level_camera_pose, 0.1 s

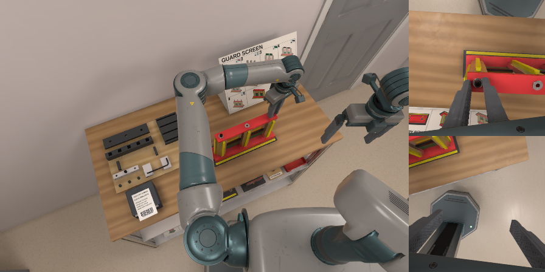R 436 706 352, 0 100 0, 100 0 -1, 128. L 266 871 563, 0 100 -1, -82 -1 -58, 22. Base. Camera 1084, -3 89 46, 100 3 0
R609677338500600500600500499128 L566718391500600499418499442022 B500500500

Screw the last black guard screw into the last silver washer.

L566717391500600499464499407022
